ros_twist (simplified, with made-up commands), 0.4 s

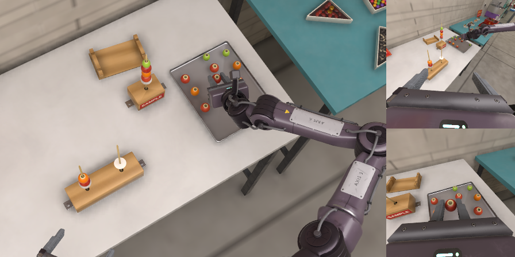R 572 -536 931, 69 -46 -56, -55 -84 0, 28. L 488 101 1174, 21 -81 -55, -95 -29 8, 110. Base. Camera 253 191 2405, 17 -35 -92, -78 -62 9

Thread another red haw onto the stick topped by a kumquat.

right_twist: {linear: {x: -0.005, y: 0.210, z: 0.124}, angular: {x: 0.00, y: 0.00, z: 0.60}}
right_gripper: {position: 0.027}
left_twist: {linear: {x: 0.000, y: 0.000, z: 0.000}, angular: {x: 0.00, y: 0.00, z: 0.00}}
left_gripper: {position: 0.110}
cmd_vel: {linear: {x: 0.000, y: 0.000}, angular: {z: 0.000}}
